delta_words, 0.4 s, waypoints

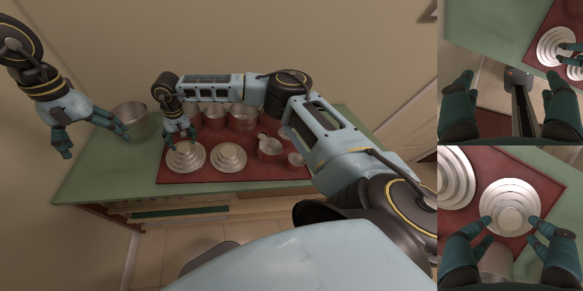R -140 448 379, 0 100 0, -89 0 -45, 59, tips 19 -38 132, 19 37 131, -19 37 131, -19 -37 131. L -310 296 254, 0 100 0, 89 0 45, 112, tips 19 66 131, 19 -66 131, -19 -66 131, -19 66 131. Base. Camera 566, 0 78 62, 100 0 0

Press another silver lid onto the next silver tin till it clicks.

R down 35 open 1t500500500i500501500m500501500r500500500 L right 0 tipaway 0
